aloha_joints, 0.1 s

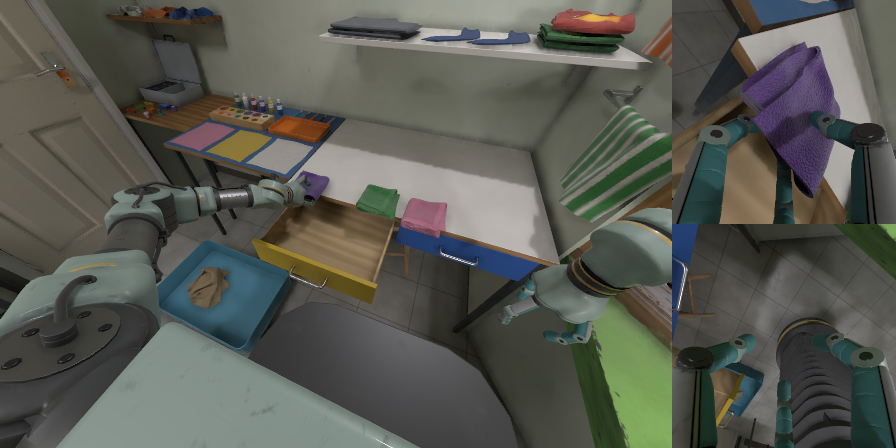R joints 94 58 -98 127 -123 102 37, 393 -265 861, 0 0 -100, -100 0 0, 72, tips 0 -44 146, 38 22 147, -38 22 147. L joints 62 55 -86 84 34 -37 -105, 671 388 750, 79 -1 -61, 61 -1 79, 50, tips 0 41 147, 25 -15 146, -25 -14 146. Torso joints 288. Base. Head 22 48. Camera 98 30 1321, 62 25 -75, 37 -93 0
[1.076, 0.960, -1.505, 1.470, 0.590, -0.637, -1.825, 0.35, 0.000, 0.041, 0.147, 0.025, -0.015, 0.146, -0.025, -0.014, 0.146, 1.643, 1.014, -1.714, 2.208, -2.151, 1.784, 0.641, 0.50, 0.000, -0.044, 0.146, 0.038, 0.022, 0.147, -0.038, 0.022, 0.147, 0.288, 0.000, 0.000, 0.000, 0.383, 0.837]

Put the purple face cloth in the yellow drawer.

[1.086, 0.959, -1.510, 1.465, 0.603, -0.636, -1.834, 0.31, 0.000, 0.040, 0.147, 0.021, -0.012, 0.146, -0.021, -0.012, 0.146, 1.643, 1.015, -1.714, 2.208, -2.151, 1.784, 0.641, 0.51, 0.000, -0.044, 0.146, 0.038, 0.022, 0.146, -0.038, 0.022, 0.147, 0.288, 0.000, 0.000, 0.000, 0.381, 0.838]
